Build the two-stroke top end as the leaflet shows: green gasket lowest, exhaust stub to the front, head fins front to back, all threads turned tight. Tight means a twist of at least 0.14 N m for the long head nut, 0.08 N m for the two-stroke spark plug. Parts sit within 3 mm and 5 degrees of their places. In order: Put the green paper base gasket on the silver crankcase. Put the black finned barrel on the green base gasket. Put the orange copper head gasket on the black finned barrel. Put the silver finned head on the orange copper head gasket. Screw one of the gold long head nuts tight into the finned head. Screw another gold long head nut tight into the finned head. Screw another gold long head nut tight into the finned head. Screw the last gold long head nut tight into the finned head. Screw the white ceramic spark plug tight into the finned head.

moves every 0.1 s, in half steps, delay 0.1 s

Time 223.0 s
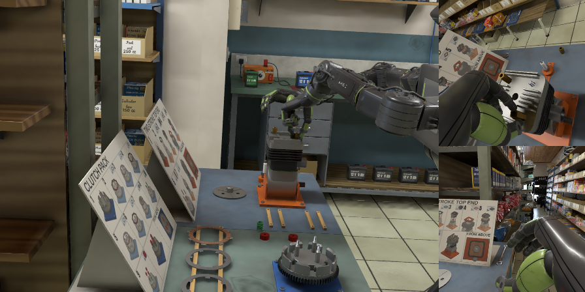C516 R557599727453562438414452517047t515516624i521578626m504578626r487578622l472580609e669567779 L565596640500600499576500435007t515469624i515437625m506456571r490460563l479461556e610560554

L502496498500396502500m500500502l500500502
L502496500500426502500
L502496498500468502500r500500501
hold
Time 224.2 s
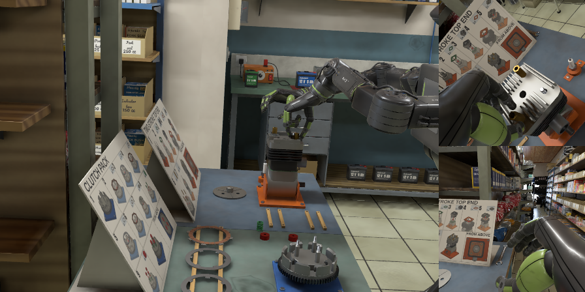C516 R557599727453562438414452517047t515516624i521578626m504578626r487578622l472580609e669567779 L565596641500600499593499463010t515471624i515435625m506456574r491460566l479461559e607561558

L500498500502570500500t499497500i500505500
L502498500502540500500t500497500i500504500
L504498500502510500500i501505500
L506498500500494500500t500502500i501506500
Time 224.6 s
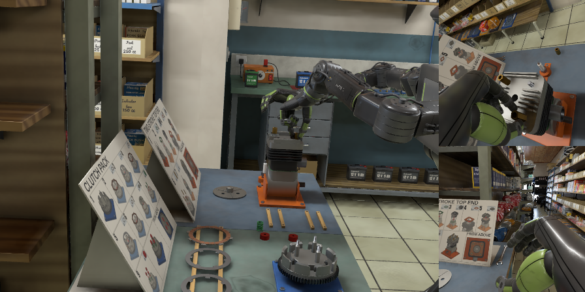C516 R556599726453562438414452517047t515516624i521578626m504578626r487578622l472580609e669567779 L564596641500600499567499426005t515468624i515439626m506456574r491460566l479461559e609564554

L506498500500496500500i501507500
L504498498500526500500t500499500i500502499
L502500496500560500500t501489498i502509496m500500499r499500498l500500499e500508502
L502500496500576500500t501481494i503517492m500500497r500500497l500500497
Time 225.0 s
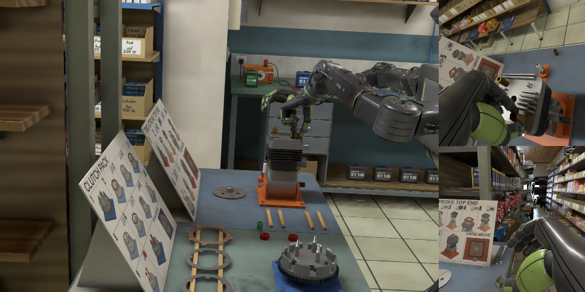C516 R557599727452562438414452517047t515516624i521578626m504578626r487578622l472580609e670567779 L565596641500600499562499422004t515469624i516444626m506456574r491460566l479461559e609564554

L502498498502578500500t502480493i504521491r500500497
L500498498502578500500t502478492i505522490m500500497r500500497l501500497
L500498498502580502500t502480493i504521491m500500497r500500497
L500498498500580502500t501480492m500500497r500500497l501499498
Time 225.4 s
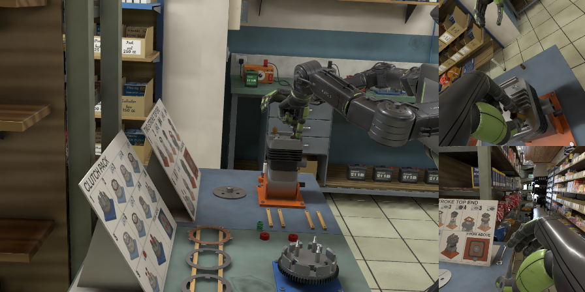C516 R557599727453562438414452517047t515516624i521578626m504578626r487578622l472580609e669567779 L565596641500600500518499402000t516465624i516446625m506456571r490460563l479461557e607567559

L500498496500574502500t501484494i503516493
L500500496500550500500t500494499i501506498m500500501r500500501l500500501
L500500496500524500500t500501500i500500499m500500502
L500498496498512502500t500502500i500498500
